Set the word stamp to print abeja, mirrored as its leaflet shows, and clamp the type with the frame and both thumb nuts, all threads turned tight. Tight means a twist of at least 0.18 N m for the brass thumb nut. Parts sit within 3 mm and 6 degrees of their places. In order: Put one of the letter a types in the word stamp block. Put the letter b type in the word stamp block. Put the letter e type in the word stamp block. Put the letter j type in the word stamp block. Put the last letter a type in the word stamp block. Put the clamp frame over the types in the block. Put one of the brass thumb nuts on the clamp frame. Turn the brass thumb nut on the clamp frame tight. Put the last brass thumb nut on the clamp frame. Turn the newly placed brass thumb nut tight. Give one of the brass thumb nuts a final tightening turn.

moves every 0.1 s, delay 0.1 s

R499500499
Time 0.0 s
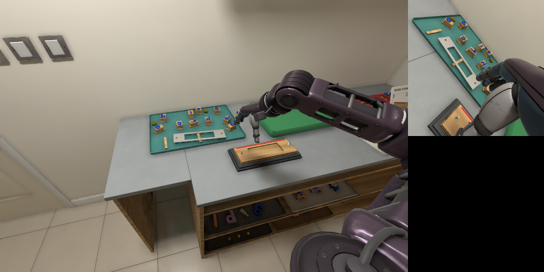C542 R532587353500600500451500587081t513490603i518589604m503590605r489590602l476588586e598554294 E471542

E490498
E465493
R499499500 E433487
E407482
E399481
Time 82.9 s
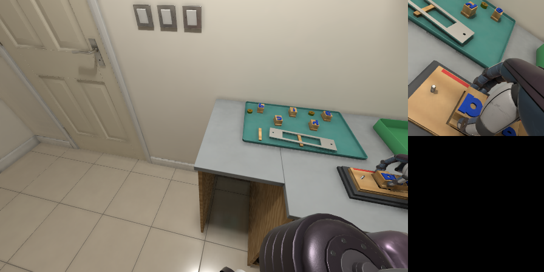C544 R643617327476597494521511597037t512514604i520563606m505563605r491536547l482535543e604568259 E463543

R500501501504501503500
R500502499506501503500
R500503498507500503500
R499503498507500502500
R499503498505500501500
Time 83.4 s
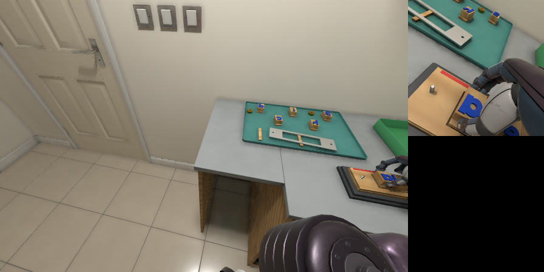C544 R644618327472596501521505598037t512513604i520563606m505563605r491536547l482535543e604571259 E463543

R499502498503500501500
R500501499
hold
R500500500
hold
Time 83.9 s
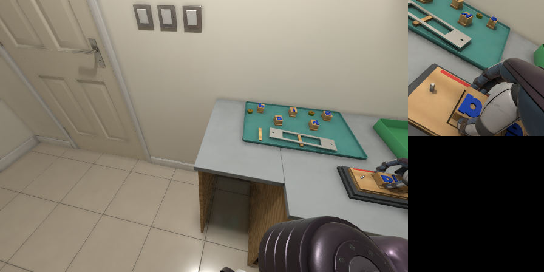C544 R644619327470595506521500598037t513513604i520563606m505563605r491536547l482535543e604573258 E463543

hold
Rt501514498i499494499m500494498
Rt500505500i500498500m500498500
Rt500499500i500501500m500501500
Rt500497500i500503500m500503500
Rt500495500i500505500m500505500
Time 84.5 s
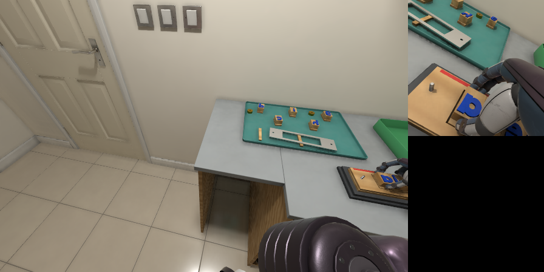C544 R644619327470595506521500598040t513511605i520564606m505564606r491536547l482535543e604573258 E463543

Rt499485499i500516499m500516499r500500503l500500502
Rt499489500i500514500m500514500r500499503l500499503
Rm500509500r500498506l501498505
Rt500499500i500502500r500500504l500499503
Rr500500503l500500502
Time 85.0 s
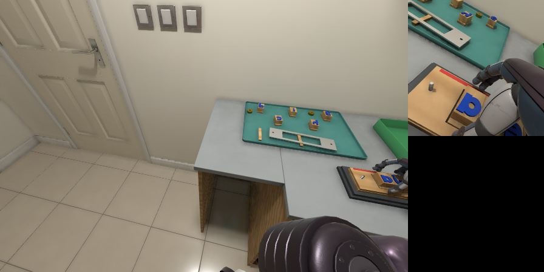C544 R644619327470595506521501598068t512499604i520580606m505579605r491534552l482533547e603573258 E463543

R498499500t500501500r500500502l500500501
R498494500l500500501
R498487500
R498480500r500500501l501500501
R497475501
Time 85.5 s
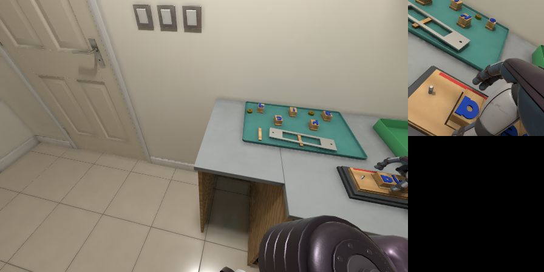C544 R644617326470595506521501598067t512499604i520579606m505579605r491534554l481533549e604572258 E463543

R489473509500501499500
R479475520500501497500l500500501
R469478532501502494500
R463482540501502493500
R460488545501502492500
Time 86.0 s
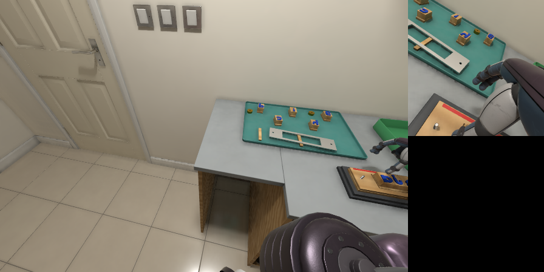C544 R637605334475597506523499597067t512499604i520579606m505579605r491534555l482533550e605566255 E463543

R460494547501503492500e502481521
R461499548500503492500
R461503549500503493500
R462508549498503493500
R464512549497503493500
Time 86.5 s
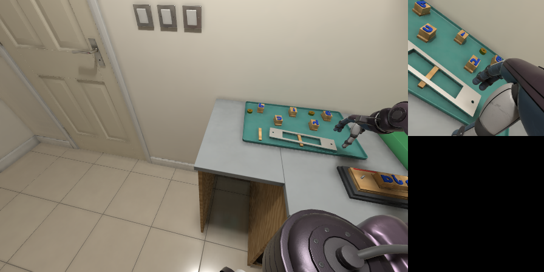C544 R619602358489599507527496596067t512499604i520579606m505579605r491534555l482533550e605556266 E463543

R467517549496503494500
R471522547496503494500
R480523536497502495500
R489520523498502496500
R497511510
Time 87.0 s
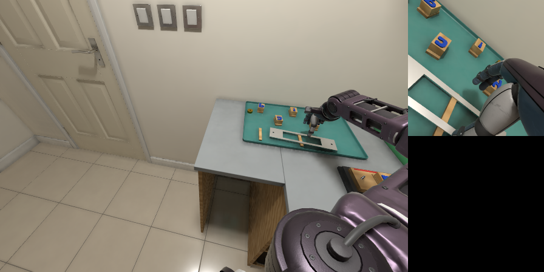C544 R604613381499600500531500595067t512499604i520579606m505579605r491534555l482533550e598555291 E463543

hold
hold
R499499499
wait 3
R499500499
hold
hold
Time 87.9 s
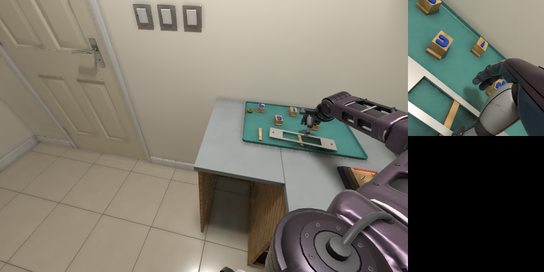C544 R603615383501600500532500595067t512499604i520579606m505579605r491534555l482533550e596555295 E463543

hold
R506511496t500498500i500502500m500502500
R511523493
R510529494500499500500
R505527497
R501519498
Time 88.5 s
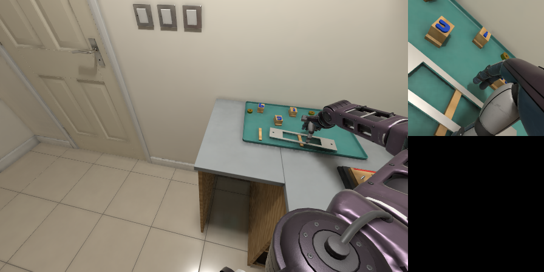C544 R607623381500600500531500595071t512497604i520581606m506581606r491534555l482533550e596556296 E463543

R499511499
R498504499
hold
hold
R499498500
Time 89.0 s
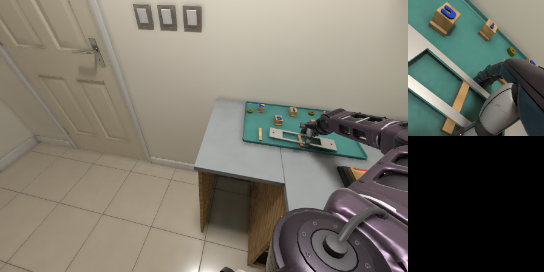C544 R608628381500600501531499595071t512497604i520581606m505581605r491534555l482533550e595557297 E463543

R498496499
R498496499
hold
hold
R499499500
hold
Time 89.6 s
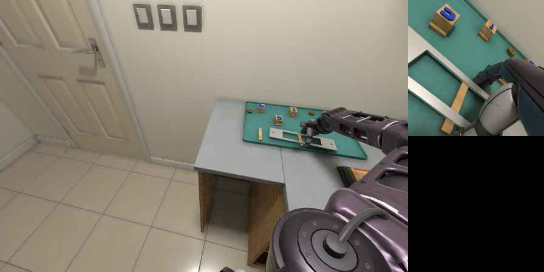C544 R607627381500600500531500595071t512497604i520581606m505581605r491534555l482533550e595557297 E463543

hold
hold
Rt500511500i500489500m500489500
Rt500505501i500499500m500498500
Rt500503500i500498500m500497500
Rt500503500m500499500
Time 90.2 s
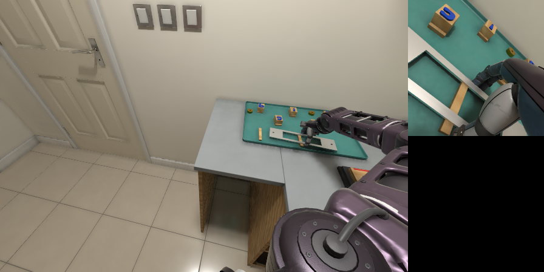C544 R608627381500600500531500595062t512502605i520576606m505576606r491534555l482533550e595557297 E463543

Rt501509500i500496500m500494499r500500499l500500499
Rt501515500i499493500m500492499r500500498l501500498
Rt501515500i499493500m500492499
Rt500516499i499493500m500491499r500500498l501500498
R498498499i500493500r500500498l501500498
R498496499r500500498
R499493499r500500498l500500498e502502498
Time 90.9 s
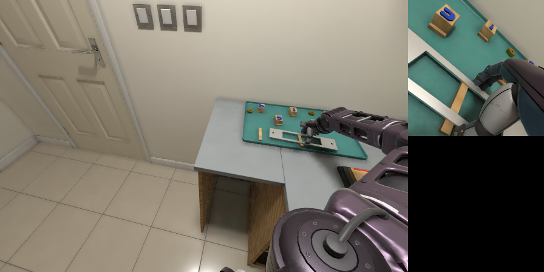C544 R607627381500600500531500595059t512504605i520576605m506576605r492534552l483533547e595557297 E463543

R499490499e502502497
R499484500r500500498l500500498e503500496
R499478499e503499494
R498472499r500501498l500501498
R499466499
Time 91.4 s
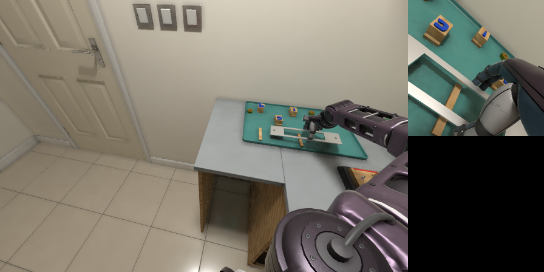C544 R607621381500600500531500595059t512504604i520576605m506575605r492534550l482533545e597556294 E463543

R499470499
R499483500r500501499l500501499
R499495500
hold
hold
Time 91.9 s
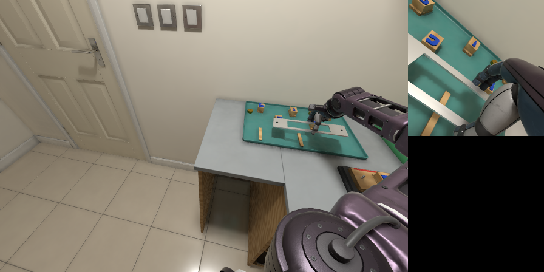C544 R608610381500600500531500595059t512504604i520576605m506575605r492536548l482535543e598555292 E463543

B499499499
B496493489
B490484472
B485476457
B483472452
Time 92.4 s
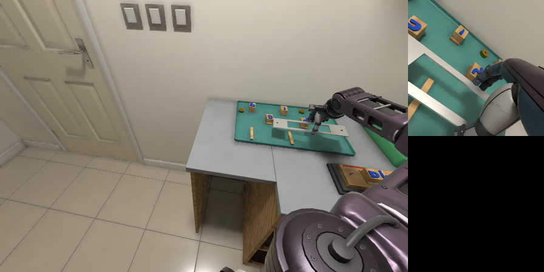C544 R608610381501600500531500595059t512504604i520576605m506575605r492536548l482535543e600555292 E463543

R500499498501500501500 B485475457
B490483471
Rt502516499r500501499
hold
hold
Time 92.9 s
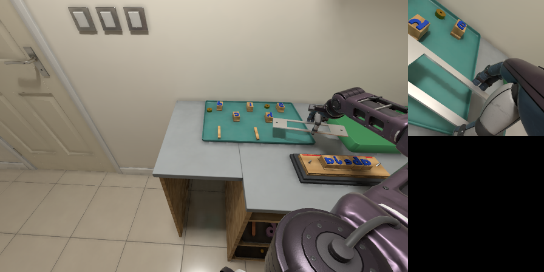C544 R607610381500600501531499595059t513504604i520576605m506575605r492536547l482535543e597555292 E463543

hold
hold
hold
hold
Rt500515499 E499500
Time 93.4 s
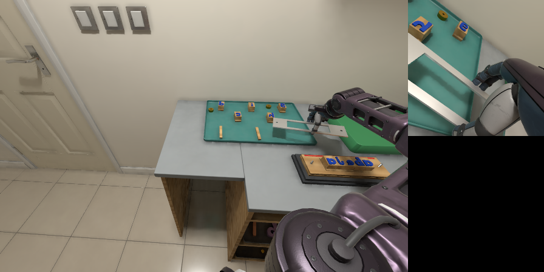C544 R607610381500600501531499595059t513504604i520576605m506575605r492536547l482535543e598555292 E463543

E486498
E459494
E432491
E420489
E431491
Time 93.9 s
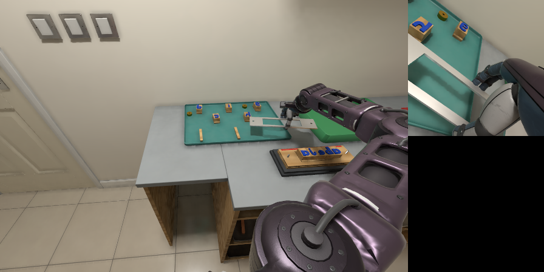C542 R578611398500600501513499599059t513504604i520576605m506575605r492536547l482535543e585556309 E452542

hold
hold
hold
hold
hold
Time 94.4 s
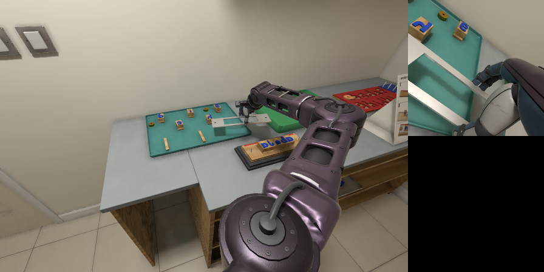C541 R544611410500600501494499600059t513504604i520576605m506575605r492536547l482535543e568556323 E441540

hold
Rt499516500
R502496496501498501500
R509488490504495504500
R520482482506492506500
R533482473504490507500
R542486468500490506500
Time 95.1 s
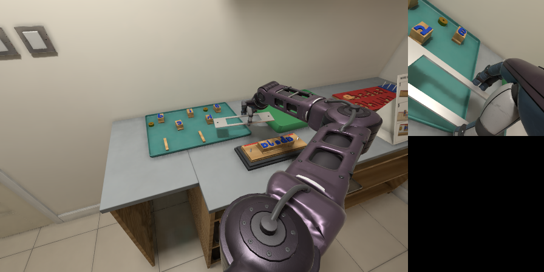C541 R548608406495600505488495599059t512504605i520575605m506575605r492536547l482535543e574556317 E441540

R546491466494490504500
R545496466489491502500
R543504466485492500500t502516499
R537510468485493499500
R525515475488495499500
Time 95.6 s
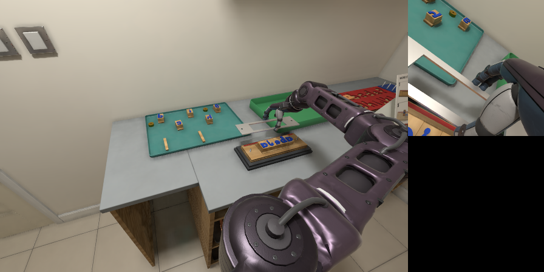C541 R570605390489599493473504596059t512504605i520575605m506575605r492536547l482535543e583558305 E441540

R513515484493497499500
R504509493
hold
R498499499
hold
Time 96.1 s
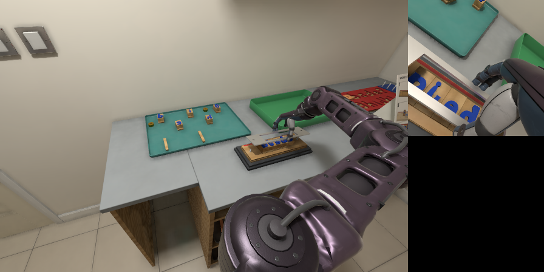C541 R578610383491598481468515593059t513504604i520576605m506575605r492536547l482535543e584559304 E441540

hold
R499504500
R499511500500499501500
R498513500
R498510499501500501500
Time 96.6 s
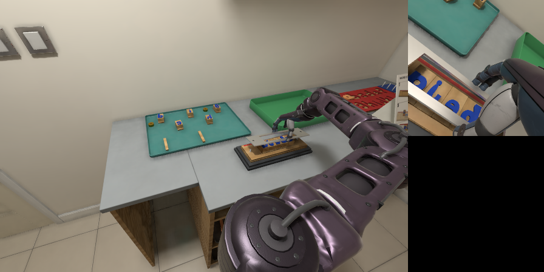C541 R578612383491598481467515593059t513504604i520576605m506575605r492536547l482535543e583560304 E441540

R498506499
R499503499
R498501499
R497500499
R496499498500500499500
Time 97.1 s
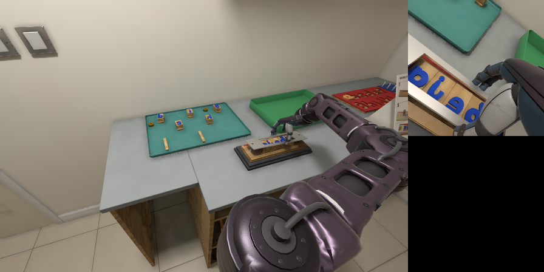C541 R578616383490598482467514593059t513504604i520576605m506575605r492536547l482535543e583562304 E441540

R496499498
R496500499501500498500
R497501499501500496500
R497501499501500496500
R498501499501500496500
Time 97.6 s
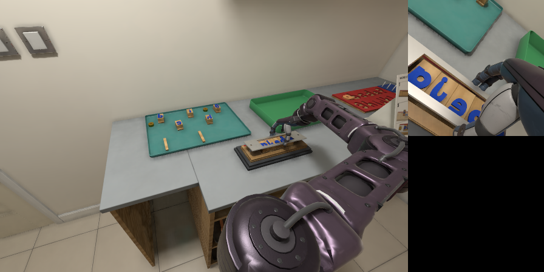C541 R576616382493598483468514594059t513504604i520576605m506575605r492536547l482535543e584562303 E441540

R499500498
R500500497
R500499498501500500500
R499499498
R499500498503500501500
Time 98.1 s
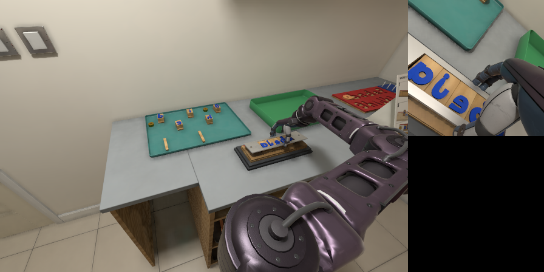C541 R577617382496599484468514594059t513504604i520576605m506575605r492536547l482535543e585561302 E441540

R499500498506500502500
R499501498508500502500
R500501498508500502500
R499501499506500502500
R499502500
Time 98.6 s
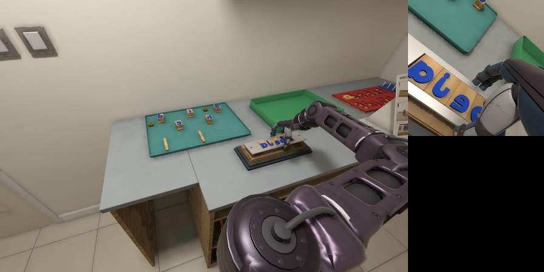C541 R577618381494600494468504595059t513504604i520576605m506575605r492536547l482535543e587564297 E441540

R498502500501500501500
hold
R498500499
R499500499
R499501500
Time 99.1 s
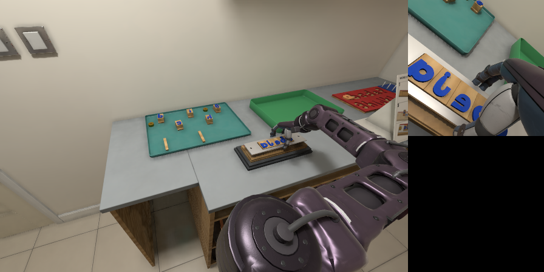C541 R577619381492600496468501595059t513504604i520576605m506575605r492536547l482535543e587565296 E441540

R499501500
R498501499
R498500499
hold
hold
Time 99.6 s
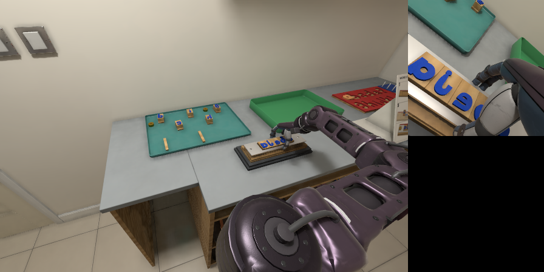C541 R577619381492600496468501595059t513504604i520576605m506575605r492536547l482535543e587566296 E441540

hold
R499502499
R499504499
R499504500
R498503500
Rt500516500i500494500m499492500
hold
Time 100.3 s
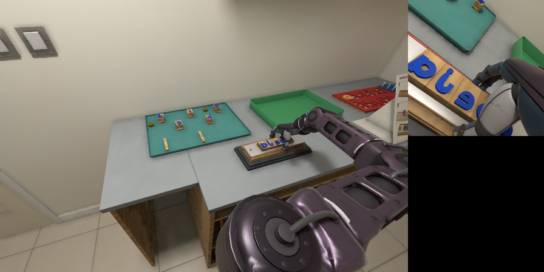C541 R577621382492600497468500595059t513503604i520575605m506575605r492536547l482535543e587567296 E441540

hold
Rt500508500i500497500m500496500
Rt500500499i500501500m501500500
Rt500498500i500502500m500502500
Rt500497500i500505500m500505500
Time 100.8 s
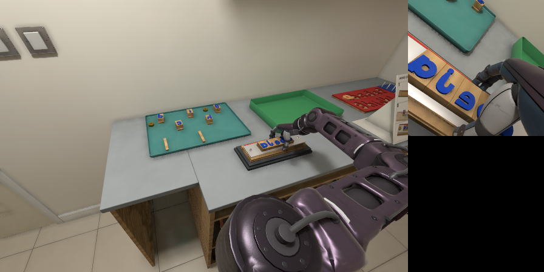C541 R577621382492600497468500595060t512502605i520575605m505575604r492536547l482535543e587567296 E441540

Rt500497500
Rm500505501
Rm500505501
Rm500506501
hold
R499502500m500506500
R499499500
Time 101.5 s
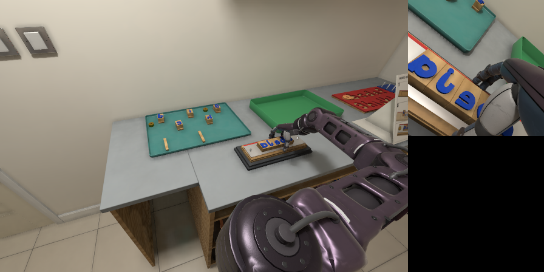C541 R577621382492600497468500595069t512498604i520580605m505579604r492536547l482535543e587567296 E441540

R499493500m500506500
R499483500m500503501r500500501l500500501
R498472499m500498501r500498503l500499503
R498473498r500499503
R499485499m500497500r500498505l501498504
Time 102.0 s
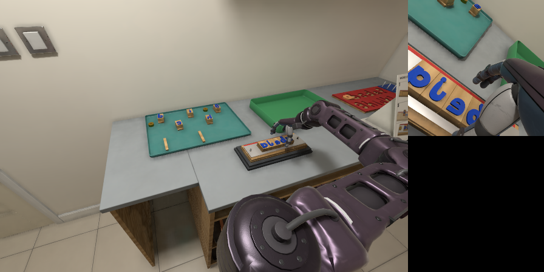C541 R577613381492600497468501595071t512498604i520580605m506583605r492535549l482534544e587564295 E441540

Rr500499503l500500503
hold
Rr500500502l500500501
R498499499l500500501
B497495504
Rr500500502l501499502 B491486510
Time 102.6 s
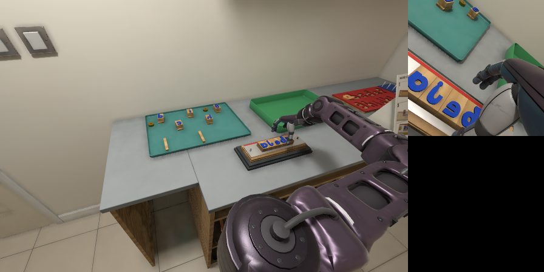C541 R577611381492600496468501595070t512498604i520580605m505581605r492534553l482534548e587562295 E441540

B484475517
R502502501500500500500 B479466523
B474458529
B471452533
B469448535
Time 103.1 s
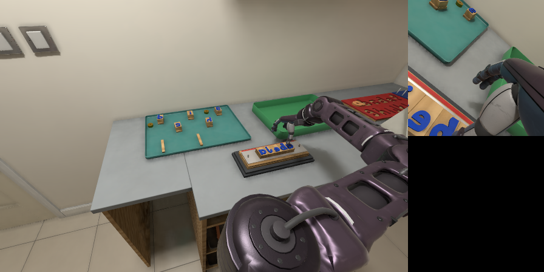C541 R577611382492600497468501595070t512498604i520580605m505581605r492534555l483533550e588562296 E441540

B467446537
B467445538
B468447537
B470450534
B474457530
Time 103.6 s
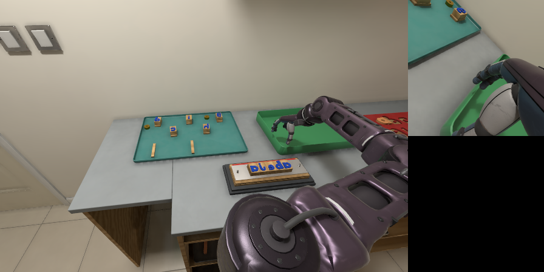C541 R577611381492600497468501595070t512498604i520580605m505581605r492534555l483533550e587562295 E441540

B478465525
B483473519
B489482512
hold
hold
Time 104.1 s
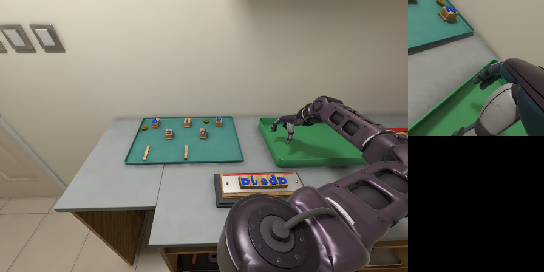C541 R576612381492600497468501595070t512498604i520580605m505581605r492534555l483533550e587562295 E441540

hold
hold
hold
hold
hold
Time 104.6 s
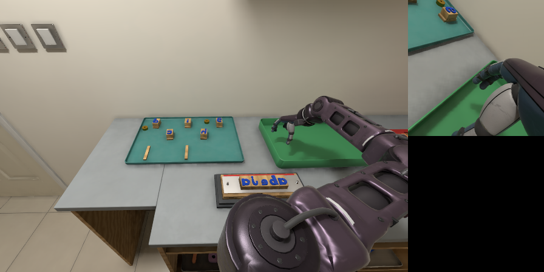C541 R577611381492600497468501595070t512498604i520580605m505581605r492534555l483533550e587562295 E441540

hold
R486492512500503498500t500513500i500489500m500489500
R473486525501506497500t500514500i500488500m500488500
R458484534501508495500t500513500i500489500m500488500
R451486535501510493500t500503500i500499500m500498500
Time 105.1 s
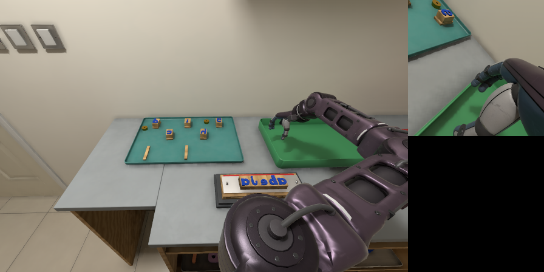C541 R572609386494600497471501596052t512507604i520572605m505573605r492534555l483533550e585559300 E441540

R446488535502510493500t501507500i499497500m500496500r500500499l500500499
R445490535502510495500t500501500i500499500m500499500r499500500l500501500
R444493535502510497500t500506500i500495500m500496500r500500499l500500499
R444496535502511498500t500501500i500499500m500499500r500500501l500500501
R445499534502510500500t500507499i500496499m500496499r500500499l500500499
